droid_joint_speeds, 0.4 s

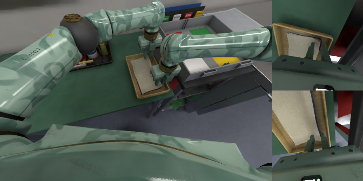R joints 103 30 -102 117 113 -94 95, 429 -90 35, 0 1 -100, 36 -93 -1, 22. L joints 98 -5 -95 46 121 -101 104, 608 -21 35, -1 0 -100, 37 -93 0, 22. Torso joints 227. Base. Head 6 64. Camera 177 6 439, 43 4 -90, 10 -100 0

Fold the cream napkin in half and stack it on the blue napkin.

[0.03, 0.03, 0.01, 0.01, 0.04, -0.01, -0.02, 0.80, 0.02, -0.03, 0.01, -0.04, 0.02, -0.03, 0.00, 0.80, 0.000, 0.000, 0.000, 0.000, 0.00, 0.00]
